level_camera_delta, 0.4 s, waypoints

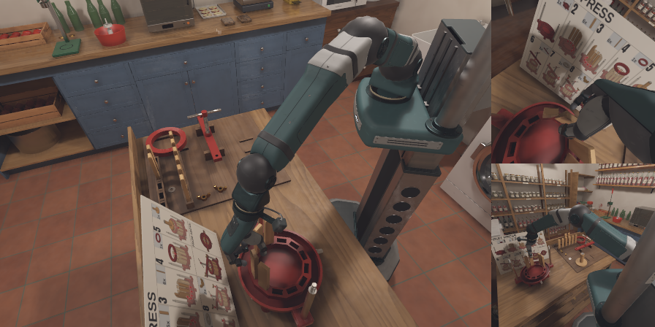R -13 616 293, 39 92 -5, -88 36 -30, 23, tips 15 21 125, 15 73 125, 7 43 72. Base. Camera 774, -3 71 70, 100 5 0

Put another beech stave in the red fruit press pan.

R499479501500500500499t500500500i500499500m500500502 B500500500
